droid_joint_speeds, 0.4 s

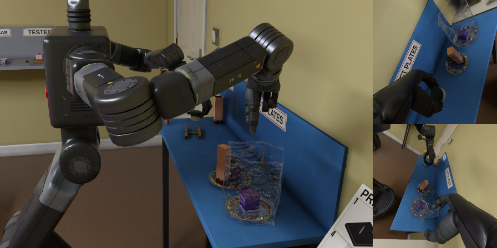R joints 88 81 -70 100 121 -83 -48, 383 -363 342, 0 0 -100, 34 94 0, 56, tips 15 11 125, 24 82 125, 6 82 126, -10 40 66, -22 39 59. L joints 63 50 -67 134 49 -87 39, 374 145 208, 4 21 -98, -83 55 9, 34, tips 15 -22 124, 23 -71 125, 7 -71 125, -10 -42 57, -22 -42 52. Torso joints 361. Base. Camera 33 -1186 648, 21 92 -33, 98 -22 1

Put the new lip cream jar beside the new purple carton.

[0.00, 0.00, 0.00, 0.00, 0.00, 0.00, 0.01, 0.42, 0.000, 0.000, 0.000, 0.000, 0.000, 0.000, 0.000, 0.000, 0.000, 0.000, 0.000, 0.000, 0.000, 0.000, 0.000, 0.24, -0.69, -0.06, -0.10, 0.16, -0.21, -0.09, 0.80, -0.004, 0.000, 0.001, 0.001, 0.003, -0.001, 0.000, 0.000, 0.000, 0.001, -0.004, -0.002, 0.000, 0.000, 0.000, 0.000, 0.000, 0.000, 0.000]
